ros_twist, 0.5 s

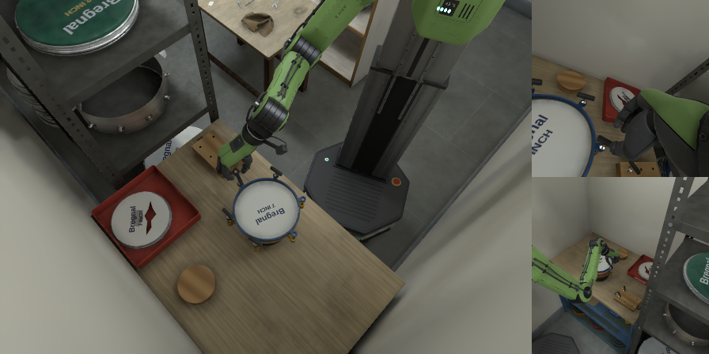R 511 -390 207, 1 1 -100, 66 -75 0, 23, tips 15 28 124, 24 65 125, 6 66 126, -10 40 66. Base. Camera 931 -146 1116, -43 -16 -89, -36 93 0

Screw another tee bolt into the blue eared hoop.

twist: {linear: {x: -0.077, y: -0.126, z: -0.093}, angular: {x: 0.00, y: 0.01, z: -0.46}}
gripper: {position: 0.023}
thumb: {thumb_x: 0.000, thumb_y: 0.000, thumb_z: 0.000}
index: {index_x: 0.000, index_y: 0.000, index_z: 0.000}
middle: {middle_x: 0.000, middle_y: 0.000, middle_z: 0.000}
ring: {ring_x: 0.000, ring_y: 0.000, ring_z: 0.000}
cmd_vel: {linear: {x: 0.000, y: 0.000}, angular: {z: 0.000}}
